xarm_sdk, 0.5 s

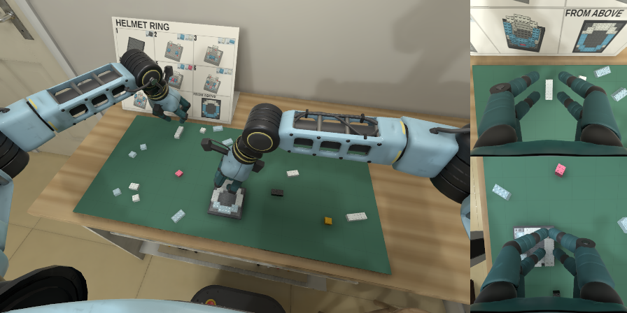R 400 91 871, 1 36 -93, 100 -2 0, 0, tips 19 -7 130, 19 6 130, -19 15 131, -19 -13 131. L 603 291 882, 38 -1 -93, -2 -100 0, 27, tips 19 22 131, 19 -21 131, -19 -22 131, -19 22 131. Base. Head 10 53. Camera 127 15 1354, 58 10 -80, 17 -98 0
right.set_servo_cartesian([400.3, 90.9, 871.3, 179.9, -21.2, 89.0])
right.set_gripper_position(0)
right.move_thumb(18.6, -6.9, 130.0)
right.move_index(18.6, 6.5, 130.4)
right.move_middle(-18.6, 14.6, 131.0)
right.move_ring(-18.6, -12.8, 131.0)
left.set_servo_cartesian([602.7, 290.9, 881.9, 179.9, -22.2, -1.2])
left.set_gripper_position(206)
left.move_thumb(18.6, 21.9, 131.1)
left.move_index(18.6, -21.4, 131.2)
left.move_middle(-18.6, -21.8, 131.1)
left.move_ring(-18.6, 22.0, 131.0)
base.move(0.0, 0.0, 0.0)
head.move(10.0, 53.4)

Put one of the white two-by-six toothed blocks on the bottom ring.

right.set_servo_cartesian([398.6, 93.1, 864.3, 180.0, -21.7, 89.7])
right.move_thumb(18.6, -5.0, 129.3)
right.move_index(18.6, 4.1, 129.4)
right.move_middle(-18.6, 10.3, 129.6)
right.move_ring(-18.6, -7.5, 129.1)
left.set_servo_cartesian([602.7, 290.7, 881.9, 179.9, -22.2, -1.2])
left.move_index(18.6, -21.5, 131.1)
left.move_middle(-18.6, -21.9, 131.0)
left.move_ring(-18.6, 22.1, 130.9)
base.move(-0.1, -0.1, 0.0)
head.move(10.1, 53.4)
